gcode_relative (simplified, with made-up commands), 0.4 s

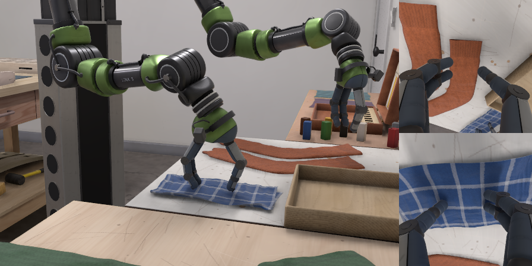R 591 -186 843, 0 0 -100, -92 -38 0, 57, tips 0 -38 145, 12 37 146, -12 37 147. L 706 184 927, 0 0 -100, 81 -59 0, 39, tips 0 29 146, 12 -28 147, -12 -28 147. Base. Camera 1165 -890 1160, -64 73 -23, 75 66 1

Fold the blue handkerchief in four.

T1 G91 G1 X-0.2 Y0.5 Z-3.8 A0.0 B0.0 C0.0 S58.0
T2 G91 G1 X1.0 Y2.7 Z0.2 A0.0 B0.0 C0.4 S39.5
